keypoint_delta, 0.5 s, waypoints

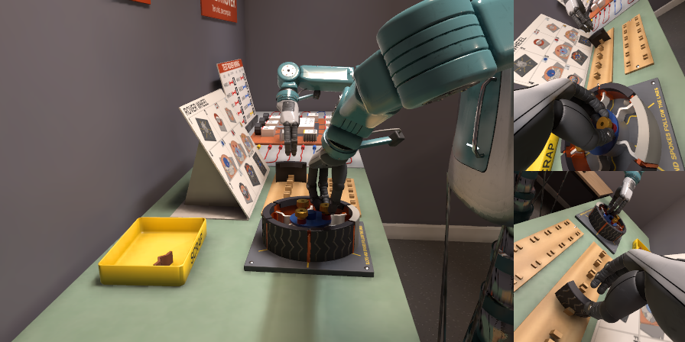R 92 294 1244, 0 100 0, -14 0 -99, 24, tips 15 27 125, 24 66 125, 7 66 125. L 129 308 825, -1 100 -1, 40 -1 -91, 17, tips 17 -31 124, 24 -62 125, 6 -63 125. Base. Camera 387, -1 27 96, 100 2 0

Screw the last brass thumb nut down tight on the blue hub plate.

R500500500500499496501499505t500500500i500500500m500500500 L498499499483501516518500491t500486495i499505498m500507497 B500500500
